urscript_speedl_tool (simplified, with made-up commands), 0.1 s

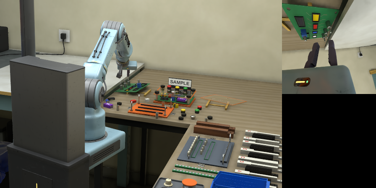R -79 665 2505, -3 84 54, -100 0 -6, 27. Base. Camera 775, 1 30 96, 100 -4 0

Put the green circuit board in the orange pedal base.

speedl(in_tool([0.000, 0.000, 0.000, 0.00, 0.00, 0.00]), a=5)
rq_move(161)
set_base([0.000, 0.000, 0.00])
